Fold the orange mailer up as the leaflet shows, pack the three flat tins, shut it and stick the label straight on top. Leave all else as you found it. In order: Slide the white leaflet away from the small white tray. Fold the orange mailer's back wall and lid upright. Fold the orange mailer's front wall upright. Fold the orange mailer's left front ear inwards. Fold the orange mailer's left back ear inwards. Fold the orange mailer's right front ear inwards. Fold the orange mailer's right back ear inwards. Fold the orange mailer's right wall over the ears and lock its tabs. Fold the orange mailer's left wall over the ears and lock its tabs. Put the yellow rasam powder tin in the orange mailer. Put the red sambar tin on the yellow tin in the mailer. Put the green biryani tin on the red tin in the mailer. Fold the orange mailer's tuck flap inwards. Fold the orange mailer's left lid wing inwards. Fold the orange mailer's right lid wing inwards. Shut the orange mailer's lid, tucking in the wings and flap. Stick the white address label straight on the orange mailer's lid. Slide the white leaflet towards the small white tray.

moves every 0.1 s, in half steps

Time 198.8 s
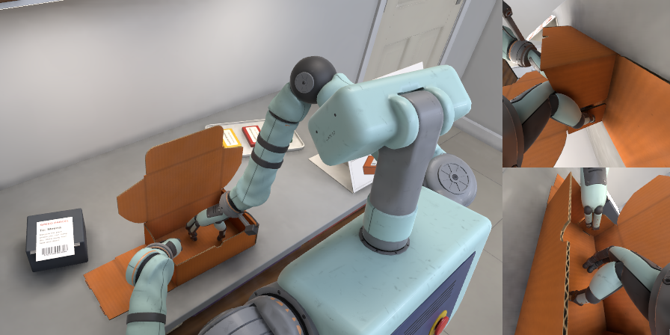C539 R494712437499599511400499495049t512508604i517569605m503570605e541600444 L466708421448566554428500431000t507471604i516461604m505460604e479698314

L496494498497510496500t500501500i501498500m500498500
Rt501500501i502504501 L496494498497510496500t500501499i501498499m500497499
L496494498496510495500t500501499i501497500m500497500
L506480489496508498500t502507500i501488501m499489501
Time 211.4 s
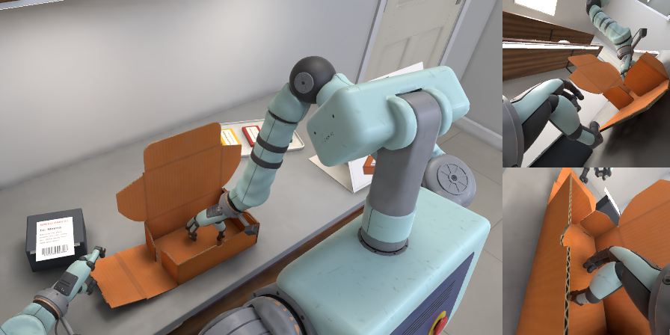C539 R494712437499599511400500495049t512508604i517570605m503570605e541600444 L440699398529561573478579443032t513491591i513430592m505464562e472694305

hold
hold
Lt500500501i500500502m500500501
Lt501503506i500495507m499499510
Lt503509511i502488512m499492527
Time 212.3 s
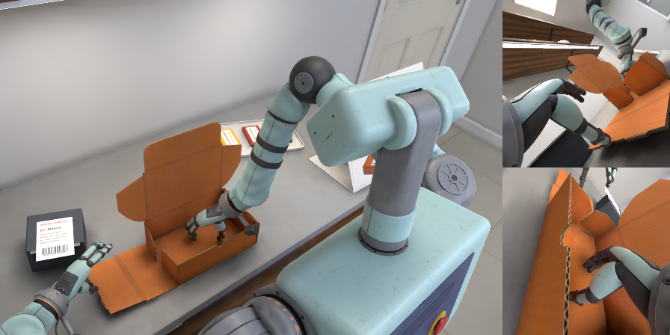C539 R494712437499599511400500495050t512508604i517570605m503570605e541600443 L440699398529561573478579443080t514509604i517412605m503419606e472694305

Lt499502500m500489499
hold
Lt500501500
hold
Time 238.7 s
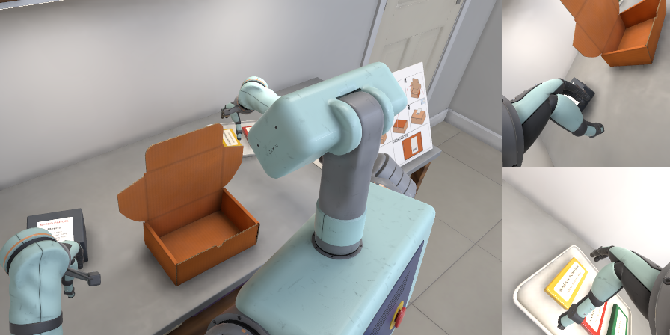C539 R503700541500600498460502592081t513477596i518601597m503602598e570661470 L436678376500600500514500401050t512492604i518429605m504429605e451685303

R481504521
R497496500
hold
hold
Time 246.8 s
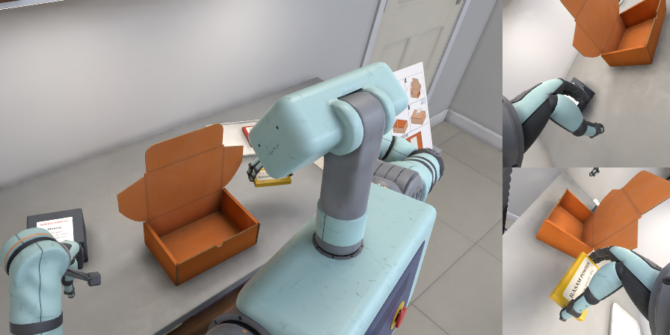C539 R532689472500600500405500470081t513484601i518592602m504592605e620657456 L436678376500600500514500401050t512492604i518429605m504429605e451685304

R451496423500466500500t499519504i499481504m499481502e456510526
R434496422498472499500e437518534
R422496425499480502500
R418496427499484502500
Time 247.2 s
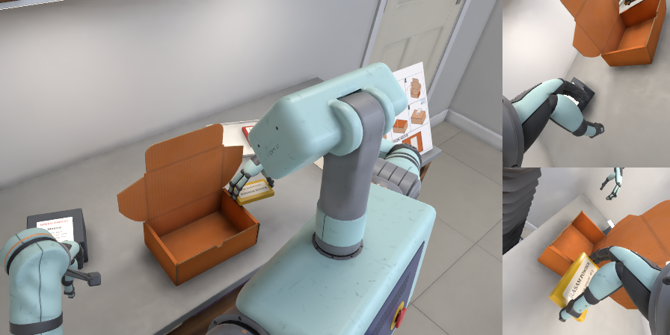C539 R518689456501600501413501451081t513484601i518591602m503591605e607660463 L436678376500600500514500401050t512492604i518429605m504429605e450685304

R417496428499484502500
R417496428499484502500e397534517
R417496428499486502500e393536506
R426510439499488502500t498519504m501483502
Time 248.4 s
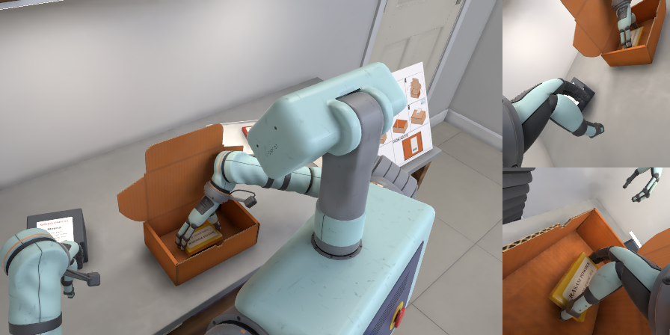C539 R490711435500600500423500437081t513484601i518591602m504591605e577680458 L436678376500600500514500401050t512492604i518429605m504429605e451685303

hold
hold
Rt498513503i499486503m500486501
Rt499504502i500495502m500495501
Rt500499500i500501500m500501500
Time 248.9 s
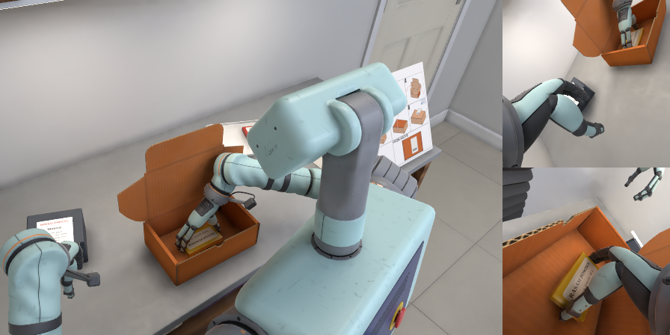C539 R490712435500600500423501437081t513482600i518592602m504591605e578680458 L436678376500600500514500401050t512492604i518429605m504429605e451685303

R501498498t500499499i500502499m500502499
Rt500500499i500502498
Rt500500499i500502498m500503498
R501498498t500496497i500506496m500507495
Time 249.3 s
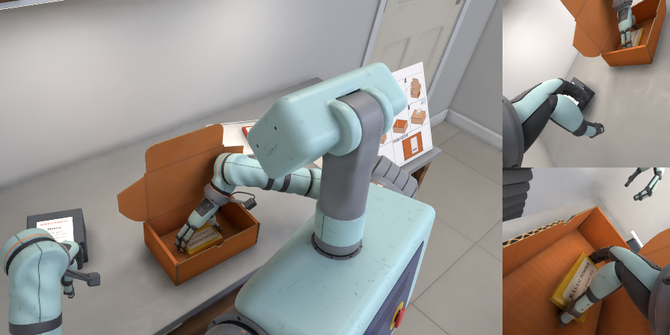C539 R490712435500600500423500437081t513480598i518594600m504594604e578680458 L436678376500600500514500401050t512492604i518429605m504429605e451685303

Rt500495496i500509495m500509494
Rt500497497
Rt500500499i500502499m500503497
hold
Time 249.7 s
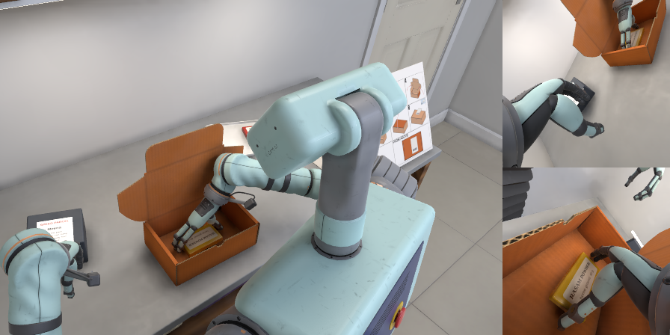C539 R490712435500600500423500437081t513477596i518602596m504602598e578680458 L436678376500600500514500401050t512492604i518429605m504429605e451685303

Rt500501501
R501492498
R501470498
R502442497
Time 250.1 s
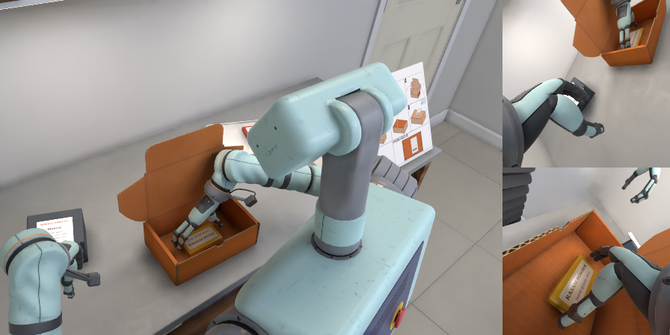C539 R490708435500600500422500437081t513477596i518601596m504602598e577679459 L436678376500600500514500401050t512492604i518429605m504429605e451685303

R505416497
R514404498e494450536
R539424521500506500500e529454528
R563454546498510499500e569460516
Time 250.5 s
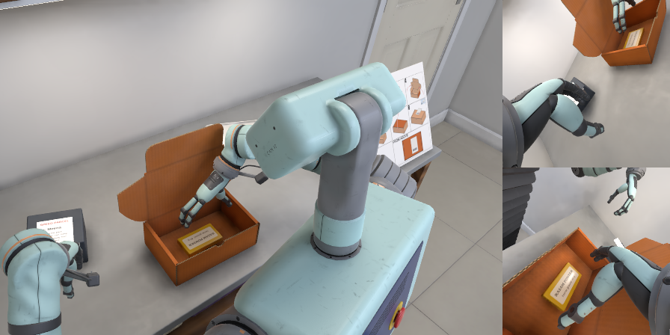C539 R496691438500600501421500439081t513477596i518601596m504602598e579669466 L436678376501600500514500401050t512492604i518429605m504429605e451685303

R578476560498514499500e592466504
R586490566500514500500e600468493
R586496566500514500500e599470485
R584496567498516499500e593470477
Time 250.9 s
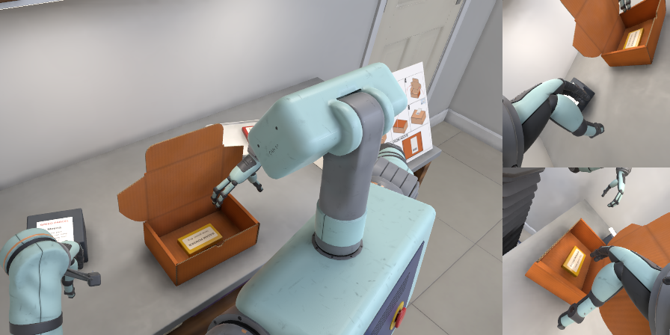C539 R514689452499600500414499448081t513477596i518601597m504602598e601662465 L436678376500600500514500401050t512492604i518429605m504429605e451686303

R582498571500518497500e584472472
R578498572501520498500e572476468
R567498574501526498500e557484471
R552500572501532498500e539490477
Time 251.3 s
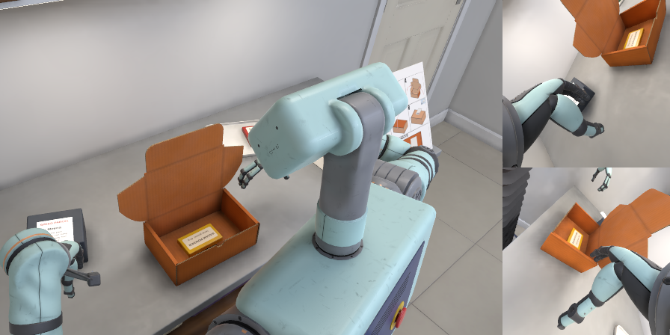C539 R530689469499600499406499465081t513477596i518601597m504602598e618657458 L436678376500600500514500401050t512492604i518429605m504429605e451685303

R536500567501536498500e525494484
R525500561501538498500e514496488
R519500556501538498500e508498493
R513500554501538498500e504498498
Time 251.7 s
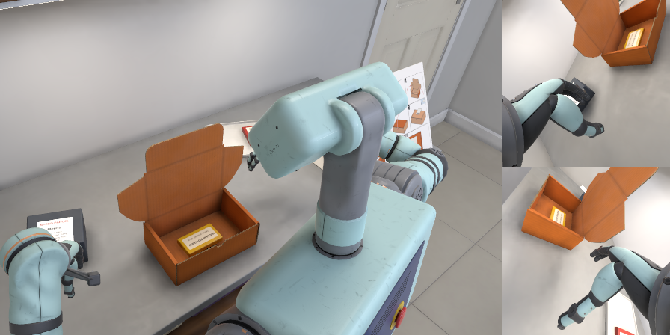C539 R535689482500600499400500492081t513477596i518601597m504602598e622656455 L436678376500600500514500401050t512492604i518429605m504429605e451685304

R510502554501538498500
R509500556503538500500
R506500553503536500500
R503502554501536498500
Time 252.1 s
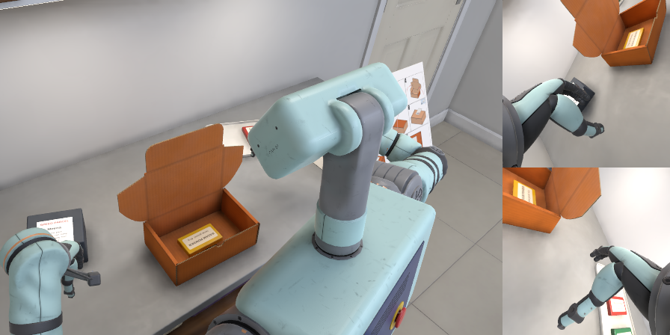C539 R536690495500600499402500520081t513477596i518601597m504602598e622655455 L436678376500600500514500401050t512492604i518429605m504429605e450685304

R499502556500538500500
R494502556502538501500e476508514
R489504555503536500500
R486504556503538500500
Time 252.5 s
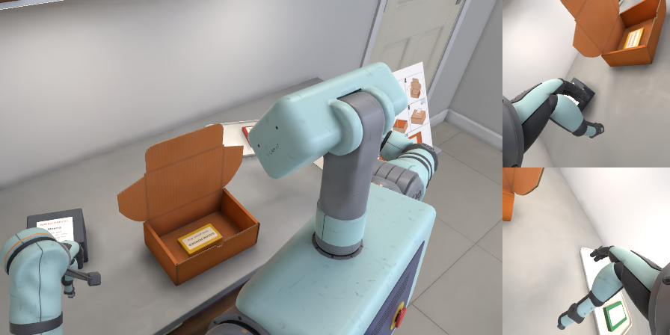C539 R534691508500600499412500547081t513477596i518601597m504602598e617656459 L436678376500600500514500401050t512492604i518429605m504429605e451685304

R485504557503538500500
R485506557503536500500
R485506557503536500500
R485504557502538501500
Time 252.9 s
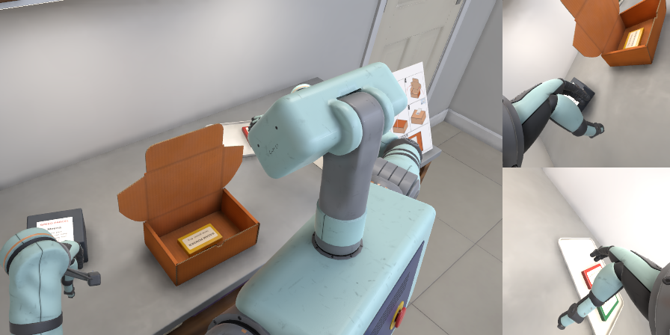C539 R530693521500600499428501569081t513477596i518601597m504602598e609656463 L436678376500600500514500401050t512492604i518429605m504429605e451685303

R485506557502538501500
R484508559501538498500
R482510567501538498500
R482514577503536500500
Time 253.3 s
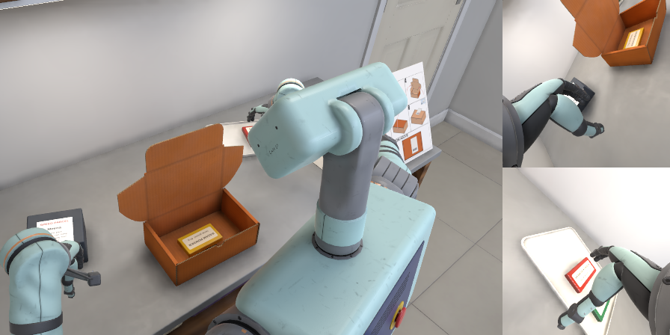C539 R526696536500600499451501587081t513477596i518601597m504602598e597658468 L436678376500600500514500401050t512492604i518429605m504429605e451685303

R483520589503536500500
R483522589503532500500
R489514552504520498500
hold
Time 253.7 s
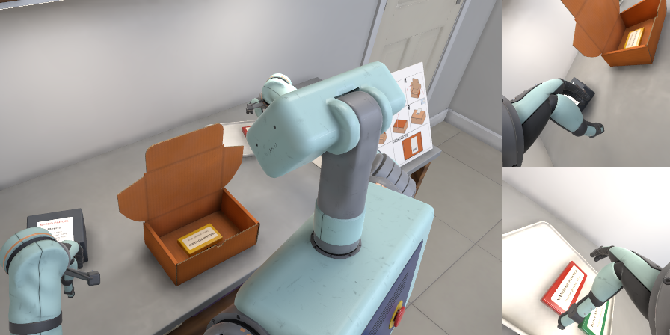C539 R523700551500600499468501595081t513477596i518601597m504602598e579658472 L436678376500600500514500401050t512492604i518429605m504429605e451685303

hold
R504496498
hold
hold
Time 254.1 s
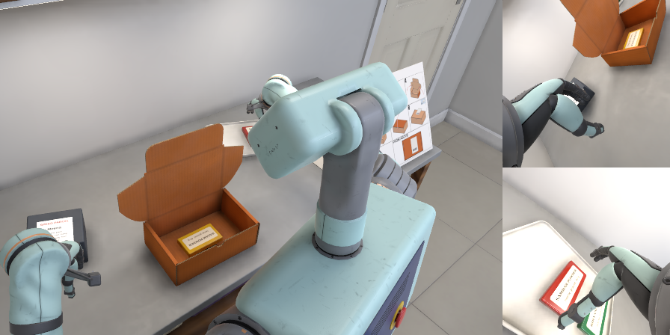C539 R524700551500600500468500595081t513477596i518601597m504602598e579658472 L436678376500600500514500401050t512492604i518429605m504429605e451685303

hold
hold
R501524496
R502550497
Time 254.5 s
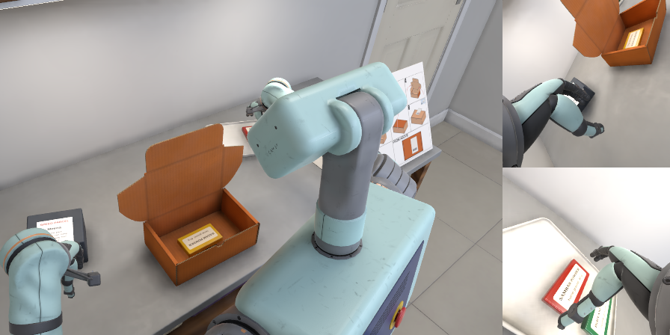C539 R524704551500600500468500595081t513477596i518601597m504602598e578659471 L436678376500600500514500401050t512492604i518429605m504429605e451685303

R501544498500498500500
R500528497
R500520497
R501516496
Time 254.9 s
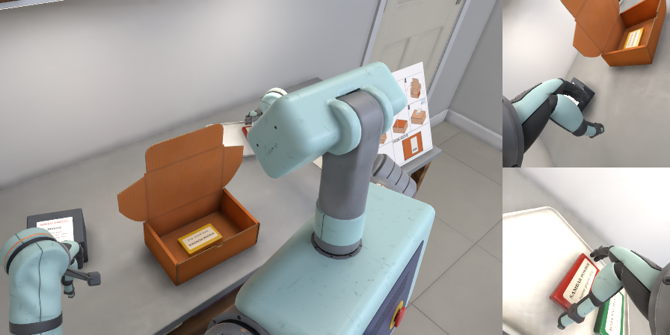C539 R523712551500600500467500595081t513477596i518601597m504602598e576662470 L436678376500600500514500401050t512492604i518429605m504429605e451685303

R502508497
hold
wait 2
Rt500504502i500497502m500495503
Rt500505503
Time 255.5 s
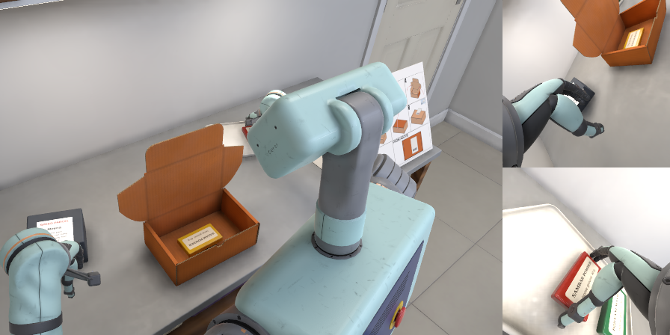C539 R524713551500600500467500595081t513479597i518599597m504600599e576662470 L436678376500600500514500401050t512492604i518429605m504429605e451685303

Ri500497502m500496503
Ri500497502m500496503
Rt500498499i500498502m500496503
Rt500497498i500497502m500495503
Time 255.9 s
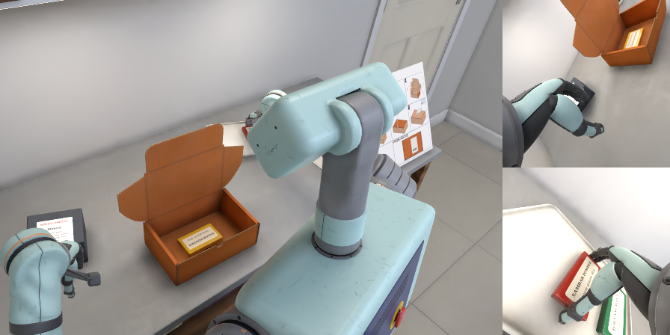C539 R524712551500600500467500595081t513481599i518597600m504595603e576662470 L436678376500600500514500401050t512492604i518429605m504429605e451685303

R500496497i500496503m500494503
Ri500495503
Ri500501500m500493502
Rm500493501
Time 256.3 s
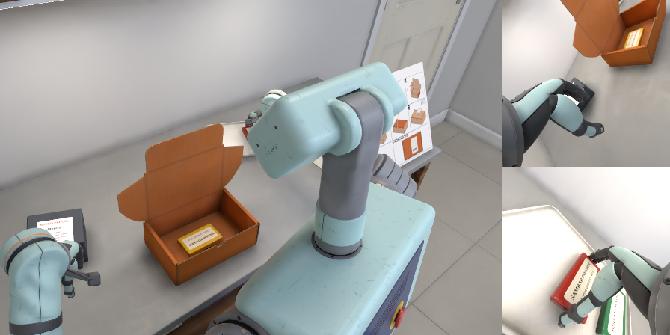C539 R523712551500600500467500595081t513479597i518595602m504593604e576662470 L436678376500600500514500401050t512492604i518429605m504429605e451685303

Ri500502498m500493501
hold
Rm500495501
hold
Ri500501499
Rt500501500m500499500
Rt500510504i499494502m500495501
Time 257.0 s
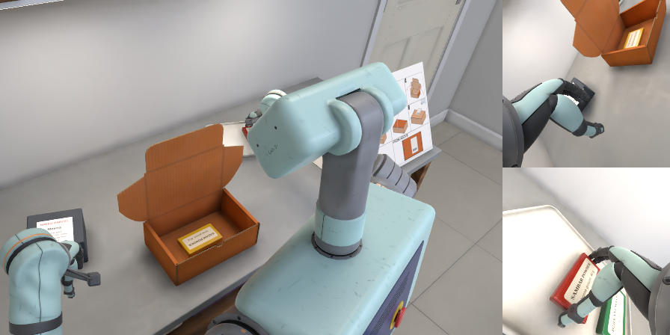C539 R523712551500600500467500595081t513479597i518596599m503592604e576662470 L436678376500600500514500401050t512492604i518429605m504429605e451685303

Rt500520507i499487504m500491501
Rt501527508i499483505m500488502
Rt501525506m500487502
Rt501526505i500485504m500486502
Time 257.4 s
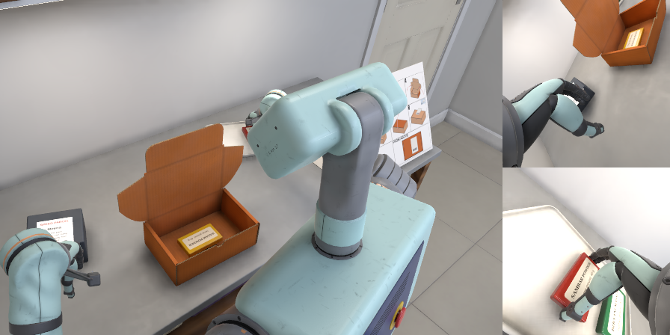C539 R524712551500600500467500594081t513484600i517592601m503592604e576662470 L436678376500600500514500401050t512492604i518429605m504429605e451685303

Ri500484504m500485502
Rt500525505
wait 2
R501476496
R503452490
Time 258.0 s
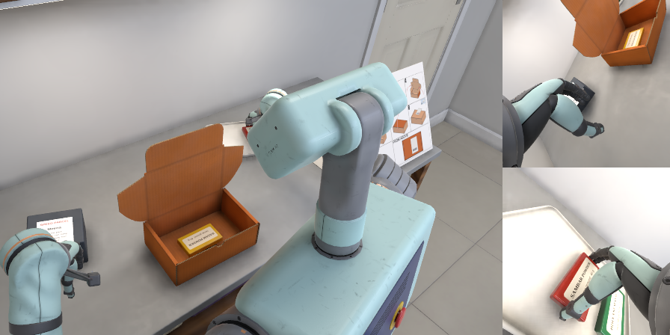C539 R524710551500600500467500594081t513485601i518592601m503592604e577662470 L436678376500600500514500401050t512492604i518429605m504429605e451686303

R505434471502494501500
R510426449502488501500
R515442430500478500500
R518462420497468500500t499523504i499482504m500484502
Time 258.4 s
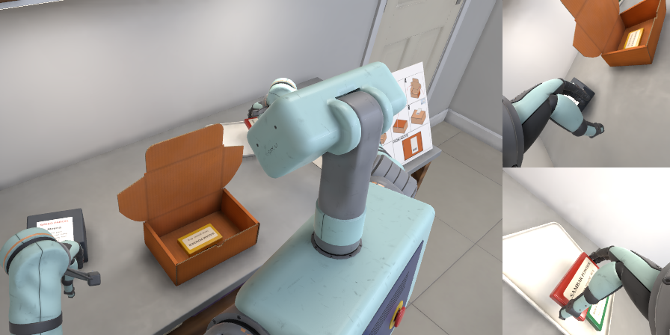C539 R526697541500600501458499591081t514485601i518593601m503592604e590660469 L436678376500600500514500401050t512492604i518429605m504429605e451685303

R517474421497464500500
R516482428497464500500
R516486436497464500500
R517486440497464500500t497522504m501483502
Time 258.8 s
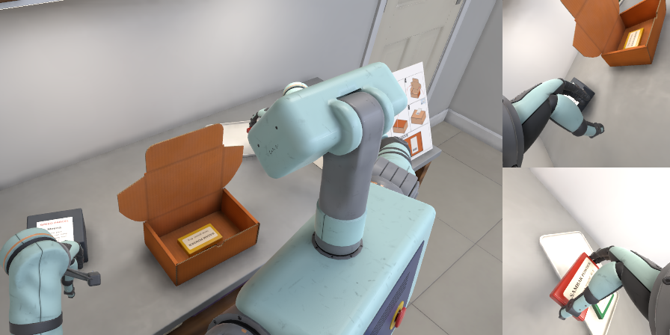C539 R529694525500600501436500576081t514485601i517593601m503592604e605657465 L436678376500600500514500401050t512492604i518429605m504429605e451685303

R517488440500464500500
R516488441500464500500e536498480
R516488441497464500500
R517490440497464500500
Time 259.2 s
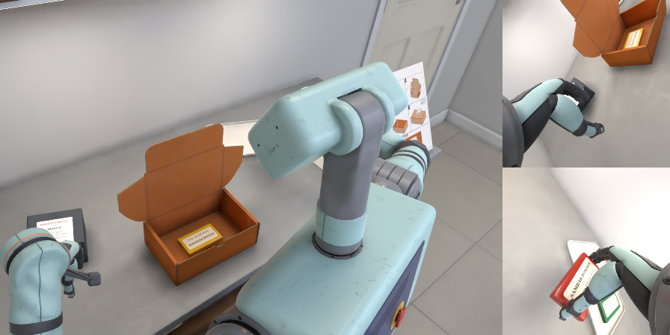C539 R533692513500600501417500556081t513485601i517593601m503592605e614655461 L436678376500600500514500401050t512492604i518429605m504429605e451685303

R515490440497464500500
R513488442498464499500
R511490442500462500500
R506490441499462502500
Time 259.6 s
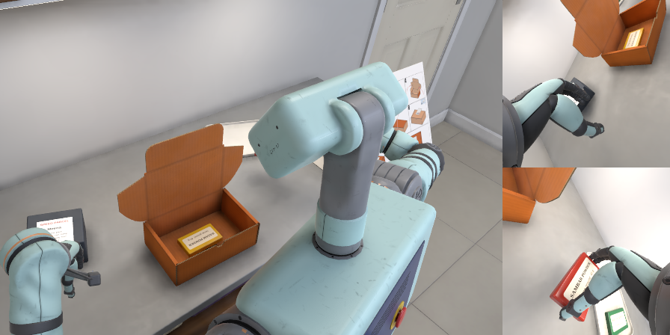C539 R536690500500600501405500531081t513485601i517592601m503592605e621654457 L436678376500600500514500401050t512492604i518429605m504429605e451685304

R502490443497464500500t497521504i500482505
R499492443498464499500
R497494443500464500500e501508496
R494494444499464502500
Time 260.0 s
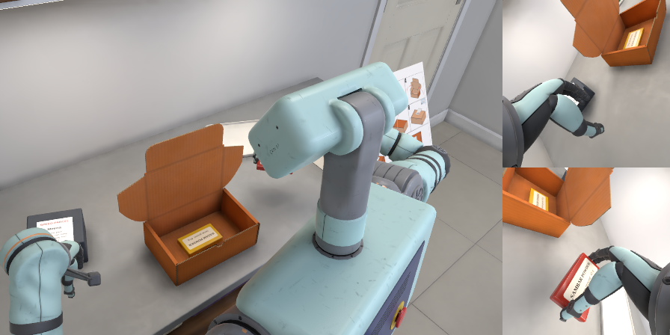C539 R536690488500600501400500504081t512484601i518592602m504592605e623654455 L436678376500600500514500401050t512492604i518429605m504429605e451685304

R491494444499464502500
R488494444500464500500
R483494441498464499500
R477494438497464500500t499521504i499482504
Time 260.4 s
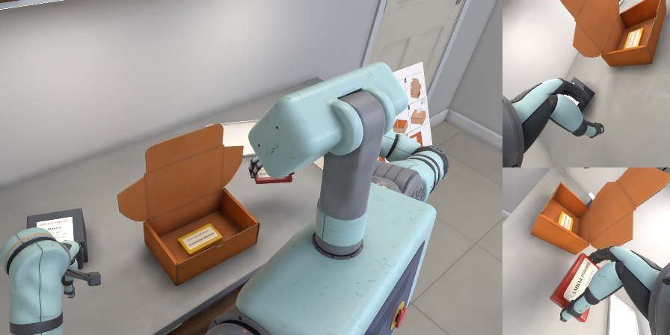C539 R533689475500600501403501477081t512484601i518592602m504592605e622654456 L436678376500600500514500401050t512492604i518429605m504429605e451685304

R465494431499466502500
R452496426500468500500e456512526
R437496424500472500500e441518532
R425496427499480502500e426520535
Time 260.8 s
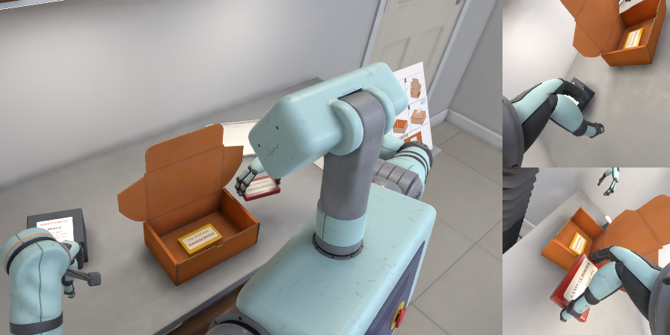C539 R523689460501600501411501454081t512484601i518592602m504592605e613656461 L436678376500600500514500401050t512492604i518429605m504429605e451685304

R420496431499484502500t500520504m500483502e415526532
R420496431499486502500e408530526
R420494431499486502500e401532518
R420498431499486502500e397534510
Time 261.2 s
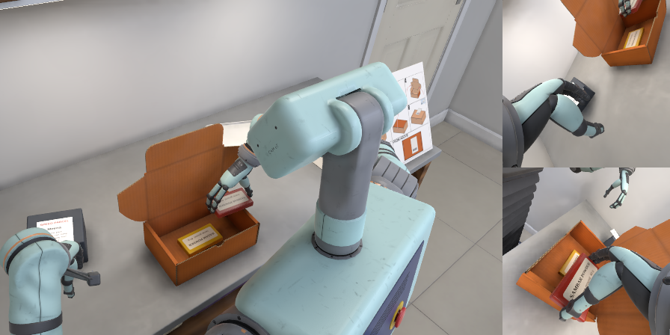C539 R505689445501600500417501444081t513484601i518592602m503592605e593662467 L436678376500600500514500401050t512492604i518429605m504429605e451685304

R423510436499488502500e403536499
R433528446500490503500e420542488
R458554472500494503500e459548475
R482572493e493550467
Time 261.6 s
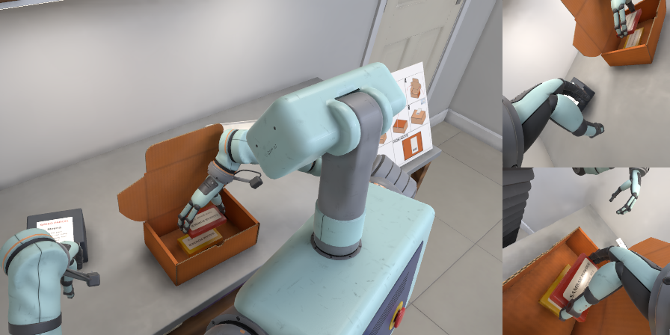C539 R491697434501600500422501438081t513484601i518592602m503592605e576671465 L436678376500600500514500401050t512492604i518429605m504429605e451685303

R497558500e506538474
R503534500
R501522498
R498518499
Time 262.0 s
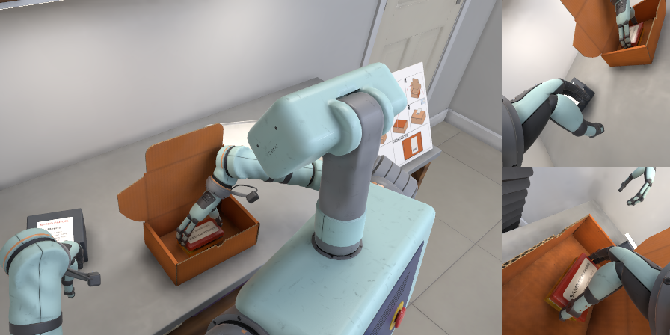C539 R491707435500600500422500438081t513484601i518592602m503592605e578676461 L436678376500600500514500401050t512492604i518429605m504429605e450685303

hold
R501500498t498519504m501483502
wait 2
Rt498509502i500491502m500491501
Rt500501500i499500500m499500500
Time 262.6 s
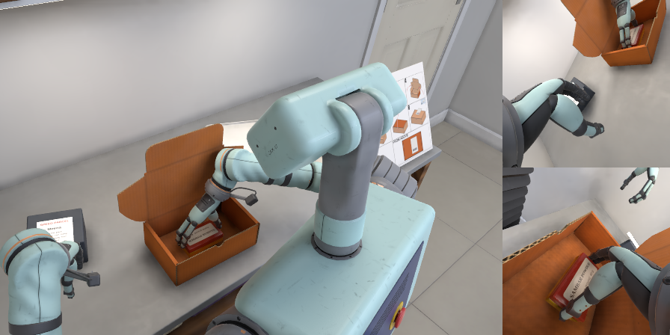C539 R490708435500600500422500438081t513484601i518593602m504592605e578677461 L436678376500600500514500401050t512492604i518429605m504429605e451685303

Rt500499499i500501499m500501499
Rt500498499i500501499m500501499
Rt500498499i500501499m500501499
Rt500498499i500502499m500502499
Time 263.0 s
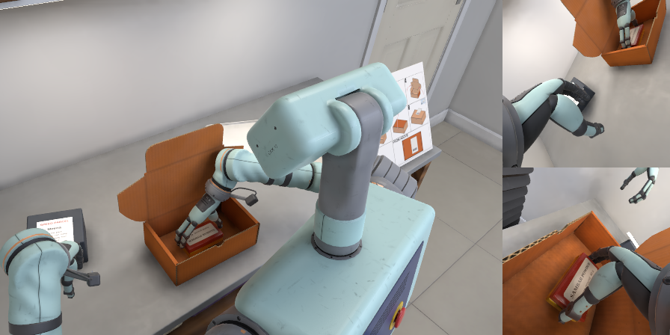C539 R490708435500600500422500438081t513481599i518595600m503594604e578677460 L436678376500600500514500401050t512492604i518429605m504429605e450685303

Rt500494495i500509494m500509493
Rt499495496i500508495m500508494
Rt498498498i500504498
Rt500501500
hold
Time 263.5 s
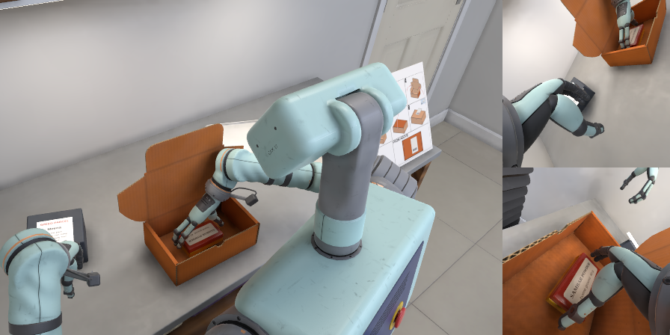C539 R490708435500600500422500438081t512477596i518602597m503602598e578677460 L436678376500600500514500401050t512492604i518429605m504429605e451685303

hold
R501482498m500499500
R502456497
R510430500
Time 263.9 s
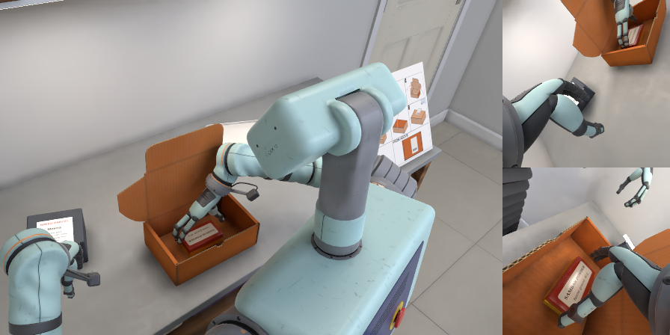C539 R491702435500600500422500438081t513478596i518601597m503602598e577675462 L436678376500600500514500401050t512492604i518429605m504429605e450685303

R519410505500502500500
R539422521500506500500e529450528
R565458547501510498500e570462512
R583486563501514498500e595466499
